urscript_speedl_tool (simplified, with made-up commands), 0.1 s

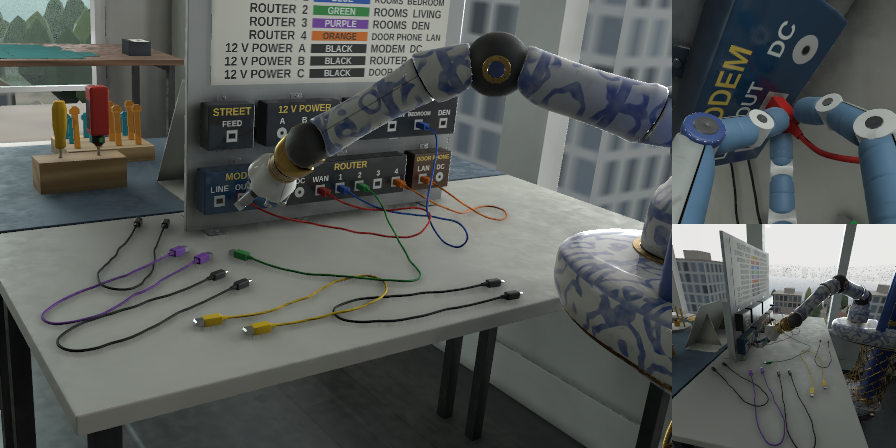R -131 430 1404, -42 59 69, 31 81 -50, 11, tips 0 -5 142, 14 8 145, -17 8 146. Base. Camera 1315, 2 32 95, 100 -7 0

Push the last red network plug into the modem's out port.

speedl(in_tool([-0.001, 0.009, -0.128, -0.08, -0.08, -0.03]), a=5)
rq_move(200)
set_thumb([0.000, -0.012, 0.012])
set_index([0.000, 0.000, 0.000])
set_middle([-0.016, 0.015, -0.001])
set_base([0.000, 0.000, 0.00])
